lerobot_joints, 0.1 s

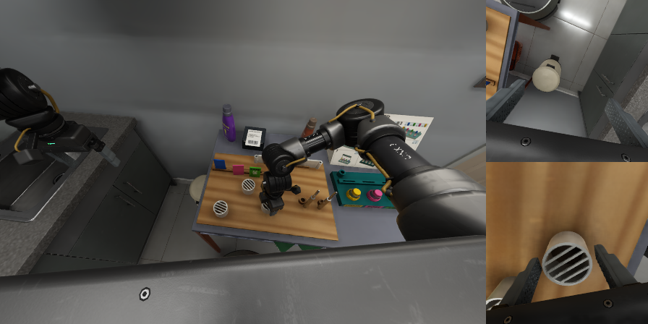R joints 77 16 -116 116 -68 -24 87, 362 -132 47, 0 0 -100, -98 -20 0, 73. L joints 135 56 -130 125 -76 19 150, 415 394 337, 0 0 -100, 4 100 0, 110. Torso joints 887. Base. Camera 122 -6 712, 57 -4 -82, -8 -100 0
{"right_j1.pos": 77.5, "right_j2.pos": 16.2, "right_j3.pos": -116.1, "right_j4.pos": 116.4, "right_j5.pos": -68.3, "right_j6.pos": -23.7, "right_j7.pos": 86.8, "right_grip.pos": 67, "left_j1.pos": 135.4, "left_j2.pos": 56.0, "left_j3.pos": -130.2, "left_j4.pos": 125.0, "left_j5.pos": -76.1, "left_j6.pos": 18.9, "left_j7.pos": 150.2, "left_grip.pos": 100, "t1.pos": 886.5, "forward.pos": 0.0, "left.pos": 0.0, "turn_left.pos": 0.0}

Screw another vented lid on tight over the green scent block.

{"right_j1.pos": 77.0, "right_j2.pos": 16.3, "right_j3.pos": -116.2, "right_j4.pos": 115.8, "right_j5.pos": -68.0, "right_j6.pos": -24.0, "right_j7.pos": 86.1, "right_grip.pos": 30, "left_j1.pos": 135.4, "left_j2.pos": 56.0, "left_j3.pos": -130.2, "left_j4.pos": 125.1, "left_j5.pos": -76.1, "left_j6.pos": 18.9, "left_j7.pos": 150.2, "left_grip.pos": 100, "t1.pos": 886.6, "forward.pos": 0.0, "left.pos": 0.0, "turn_left.pos": 0.0}
